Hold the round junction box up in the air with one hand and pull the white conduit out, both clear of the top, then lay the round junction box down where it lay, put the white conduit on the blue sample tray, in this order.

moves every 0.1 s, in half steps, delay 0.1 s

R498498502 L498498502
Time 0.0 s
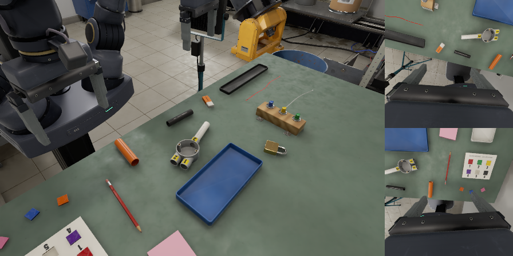C542 R449572332500600500442500419110e374510356 L507571417500600500442500419110e455509476

R504504506500496500500 L500502500498506500500
R513510515500490498500 L502508496494514498500
R529520528500482496500 L509516490490526497500
R540530538498474496500 L511524487484538497500
R548536543498470496500 L513528485482544495500
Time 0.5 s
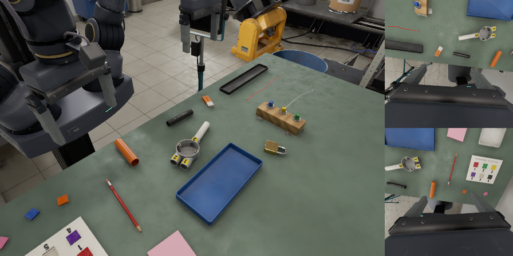C542 R455576337502600500452501412110e378511356 L508574415501600493428496431110e455509477

R550536545498470494460 L513528485480546495460
R548536545500470494460 L513526485480546495460
R548536545500468494460 L511528485480546495460
R550536545498468494460 L513528483482546495464
R550538547498468494460 L511528485482546495500
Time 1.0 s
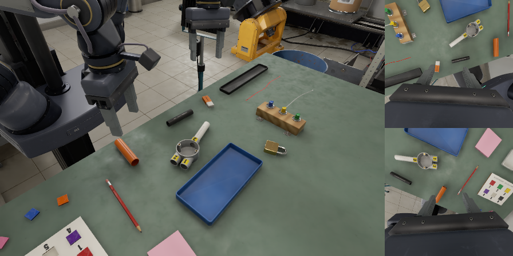C542 R467586348506600500477502403060e386513355 L512582411499597477407490466070e457510479

R550546547500470494469 L511526485480546495500
R552556547500470494500 L511526485480546495500
R554564545498468494500 L511528485480546495500
R554572547498468494500 L509528484480548495500
R552572547500470494500 L509526486482546495500
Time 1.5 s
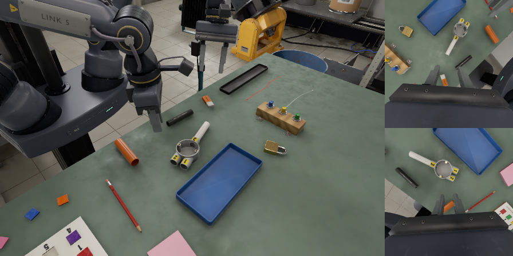C542 R482601360510599502507501400021e399519355 L515590407489592462401492510045e465514480

R552570545500470496500 L509526486482546495500
R546560541500472496500 L507522488484540495500
R532542530498480496500 L505516490488530497500
R515518517498490496500 L500506494492516498500
R504506506500496498500 L498502498
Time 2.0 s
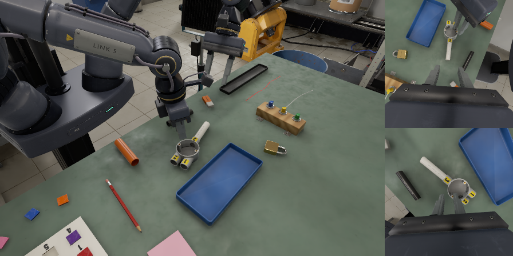C542 R494617371513599504530500405021e415529357 L518596403477587456411500545045e475521479

hold
L498498500500500500500
hold
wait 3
R494496500 L494496500
hold
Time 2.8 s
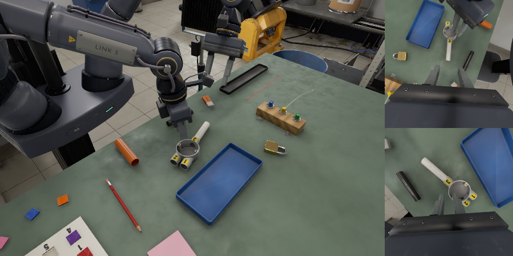C542 R494617371513599504531500405021e415529356 L518596403477586455411500545045e475521479

hold
hold
R500508500
R500520500
R502534500
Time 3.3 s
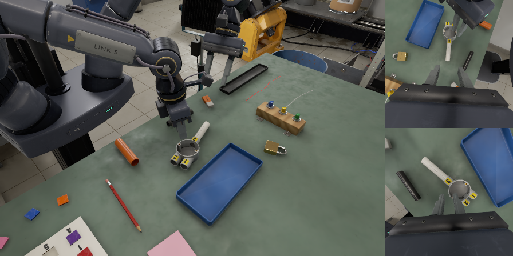C542 R494617371513599504531500405021e415529356 L518596403477586455411500545045e475521479

R504544502
R504540502
R502530502
R500514500500502498500
R498506500
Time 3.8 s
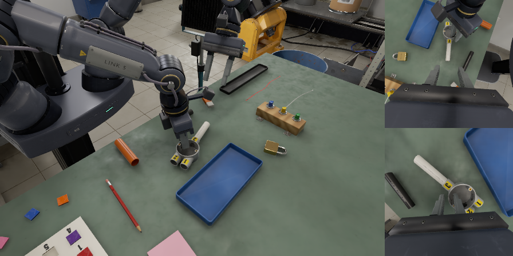C542 R496627371513599504531500405021e419533356 L518596403477586455411500545045e475521479

hold
R498498500
R498498500500500500478
hold
hold
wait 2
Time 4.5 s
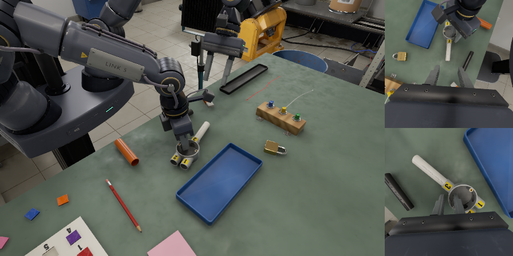C542 R496628371513599504530500405007e419533356 L518596403477586455411500545045e475521479

hold
hold
hold
R498478500 L492502492
R498454500 L489504479
R498426500 L482508467500502500500
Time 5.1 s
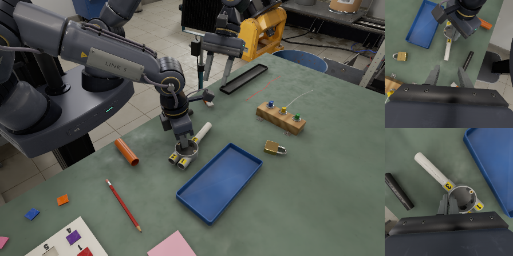C542 R496625371514599504530500405003e418532356 L517596402477586455411500545045e475521478

R498414500 L478510461
R498428500 L480508467
R498452500 L485504477
R498478500 L492502492
hold
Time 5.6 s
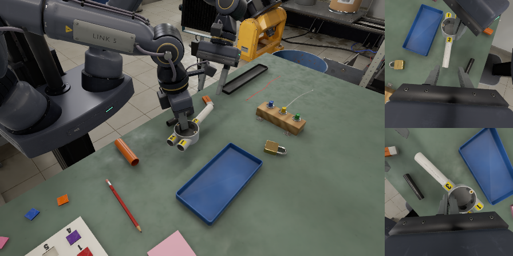C542 R496609371514599504530500405003e413527358 L513598394477586456411500546045e476522475

hold
L498498500
R496498500 L498498500502502500500
L504498496502506500500
R498498500 L508502492500508498500
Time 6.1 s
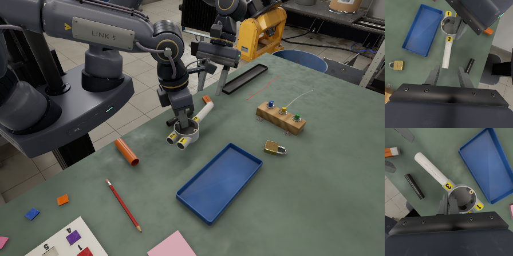C542 R496608371513599504530500405003e413527358 L513598394476587456412499547045e476522475

L507508490500510498500
L501514488500508500500
L493528482500504500500
L487538479500502500460
L487534483500500500460
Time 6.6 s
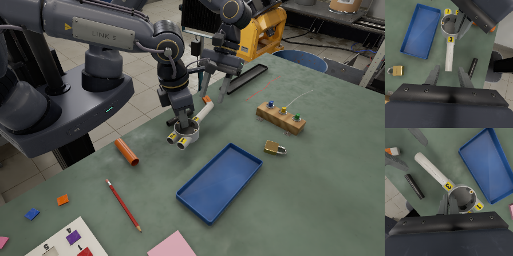C542 R496608371513599504530500405003e413527358 L514604390474587458415500553045e480526471

L491522489500500498460
hold
L496502498500500500460
L498498500
hold
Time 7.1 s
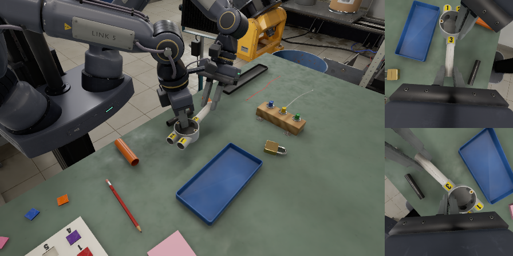C542 R496608371513599504530500405003e413527358 L513608388474587458415500553019e482527469

hold
hold
L500498504493500488500
L502498508487500475500
L503496514484500469500
L507496514484500467500
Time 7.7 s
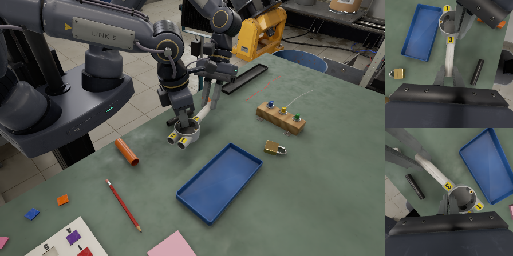C542 R496608372514599505530500405003e413527358 L513608389484586452416513552019e479525472

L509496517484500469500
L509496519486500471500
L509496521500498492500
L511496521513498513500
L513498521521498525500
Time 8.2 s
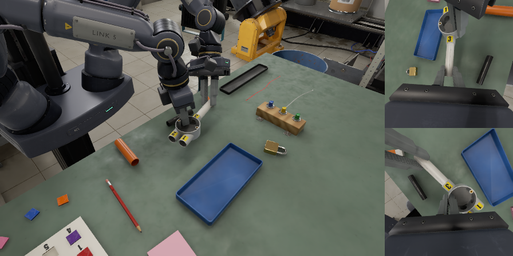C542 R496608373515599506531501405003e413527358 L514607391498583444419531550019e474521480

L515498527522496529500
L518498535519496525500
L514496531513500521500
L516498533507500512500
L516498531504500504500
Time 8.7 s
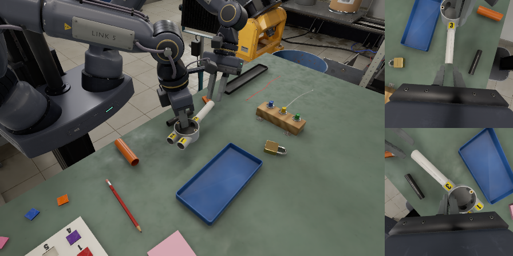C542 R496608371514599504530500405003e413527358 L518607398479588457414504552016e479525475

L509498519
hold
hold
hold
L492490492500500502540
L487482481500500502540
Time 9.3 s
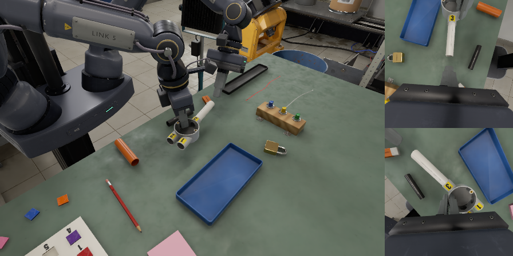C542 R496608371513599504530500405003e413527358 L520607401478588458414503552000e480526476

L480474467500502504540
L476468461498502504540
L480474467500502504540
L485482479500502502532
L491492489
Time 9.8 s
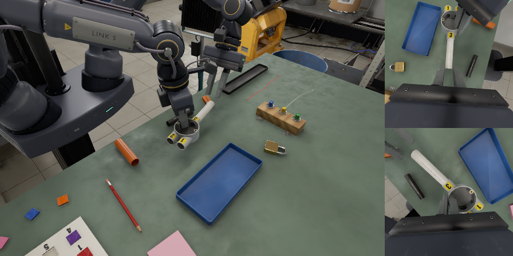C542 R496608371513599504530500405003e413527358 L516601394475587458415501553028e479525473

hold
hold
L498498502
hold
L498498500
L496504498
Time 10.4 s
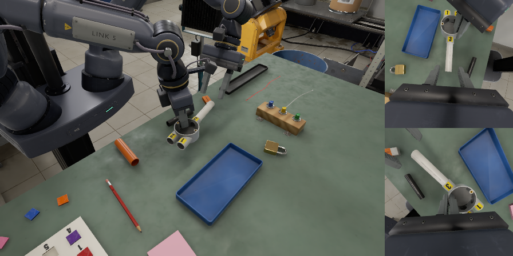C542 R496608371513599504530500405003e413527358 L515600393474587458415500553046e479525472

L494512496500498500500
L490524491
L487534485
L487534483500500500460
L491526487500500500460
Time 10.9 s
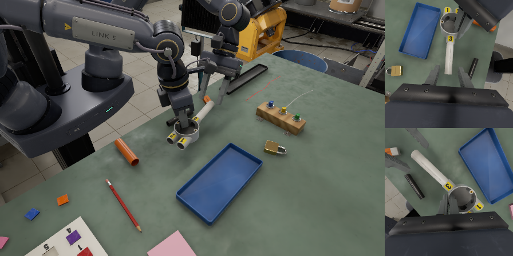C542 R496608371513599504530500405003e413527358 L514605391474587458415500552046e481526471

L494514494500500500460
hold
L498498500500500500464
hold
hold
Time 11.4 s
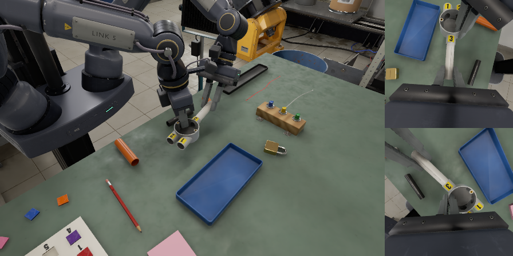C542 R496608371513599504530500405003e413527358 L513609389474587458415500552019e482527470

hold
hold
L500496506495498488500
L501494510489498473500
L503492514486498467500
L505494516486498465500
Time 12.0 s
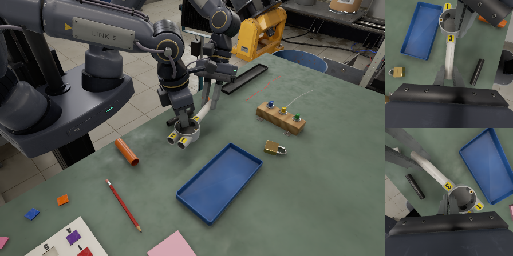C542 R496608372514599505530501405003e413527358 L513608390485587453415513551019e479525473

L507496514486498467500
L505496512487500473500
L502496508496502496500
L500498506507500514500
L500498504509500515500
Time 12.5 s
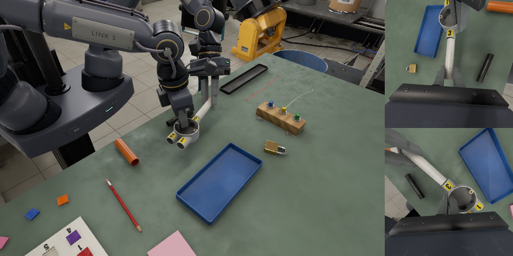C542 R496608371514599504530500405003e413527358 L515608393500584446418531548019e473520480

hold
hold
hold
L507500514505500510500
L516500531511500521500
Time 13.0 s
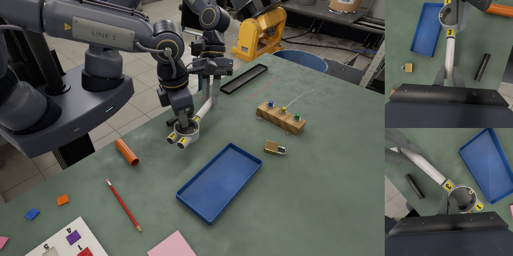C542 R496608371514599504530500405003e413527358 L515608393495586449417525550019e474521478

L522498539515498523500
L518498537515500521500
L509498521509500515500
hold
hold
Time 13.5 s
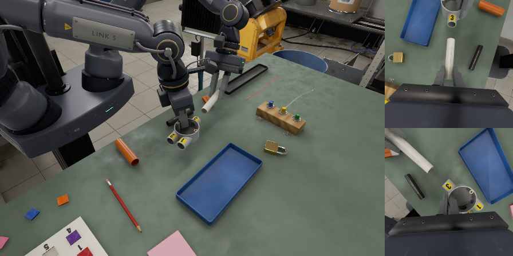C542 R496608371513599504530500405003e413527358 L520608401480589458414505551019e479525476

hold
R496510500 L502498498
R496526500500498500500 L508498494
R496548498500494500500 L515500491500502502500
R498560498500492500500 L519500487498502504500
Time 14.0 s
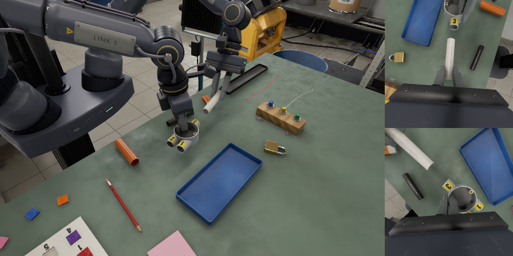C542 R496613371513599504531500405003e414528358 L521608400480589458414505551019e480526476

R496560500500494500500 L519498479498500504500
R496550500500496498500 L515498473500500504500
R496536500500496498500 L508498464500502504500
R496526500 L502498458498502504500
R496514500500498500500 L498498454
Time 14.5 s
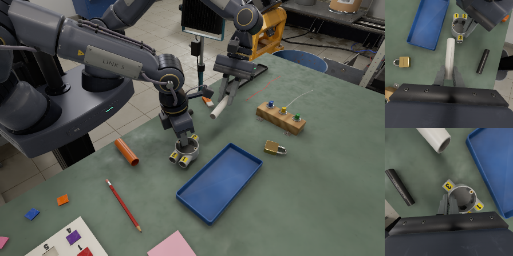C542 R495627371513599505536500407003e418533356 L526608392475587457415501552019e486532469

R498506500500498500519 L498498454498500502500
L498498464
L497498476500502502500
hold
L498498498
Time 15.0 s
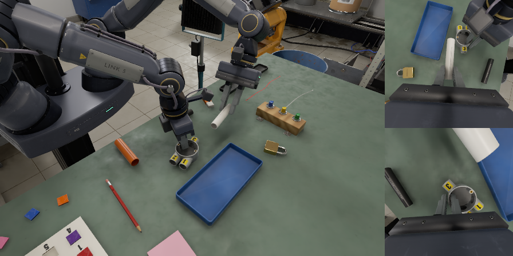C542 R495628371513599505537500407018e419534355 L526608383473586457415500553019e488535463

hold
hold
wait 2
R496486500 L495500486
R492466498 L492504468
R486436493 L487508441
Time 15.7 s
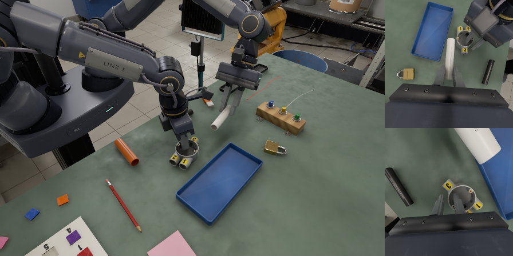C542 R495626371513599505537500407022e418533355 L525608381473586457415500553019e489536462

R479414489 L486510423
R471404480 L483512411
R467410474 L483516409
R471432476 L487530411
R481462485 L492544421
